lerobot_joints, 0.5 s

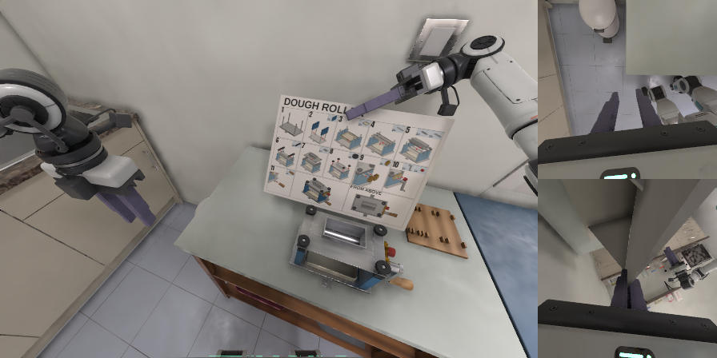R joints 84 36 -55 39 123 -99 138, 603 -217 304, 1 87 -49, -81 29 51, 3. L joints 112 68 -104 123 -80 91 -137, 369 290 176, 0 0 -100, -19 -98 0, 37. Torso joints 355. Base. Head 0 46. Camera 151 0 525, 70 0 -72, 0 -100 0
{"right_j1.pos": 83.7, "right_j2.pos": 36.2, "right_j3.pos": -54.6, "right_j4.pos": 38.9, "right_j5.pos": 123.3, "right_j6.pos": -99.2, "right_j7.pos": 138.1, "right_grip.pos": 2, "left_j1.pos": 111.8, "left_j2.pos": 68.0, "left_j3.pos": -103.6, "left_j4.pos": 122.8, "left_j5.pos": -79.5, "left_j6.pos": 91.2, "left_j7.pos": -137.2, "left_grip.pos": 29, "t1.pos": 354.7, "forward.pos": 0.0, "left.pos": 0.0, "turn_left.pos": 0.0, "pan.pos": 0.0, "tilt.pos": 45.9}

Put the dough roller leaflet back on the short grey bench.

{"right_j1.pos": 78.4, "right_j2.pos": 36.4, "right_j3.pos": -53.9, "right_j4.pos": 41.0, "right_j5.pos": 122.6, "right_j6.pos": -95.8, "right_j7.pos": 135.3, "right_grip.pos": 0, "left_j1.pos": 111.8, "left_j2.pos": 68.0, "left_j3.pos": -103.6, "left_j4.pos": 122.9, "left_j5.pos": -79.6, "left_j6.pos": 91.2, "left_j7.pos": -137.2, "left_grip.pos": 29, "t1.pos": 354.8, "forward.pos": 0.0, "left.pos": 0.0, "turn_left.pos": 0.0, "pan.pos": -0.2, "tilt.pos": 45.9}
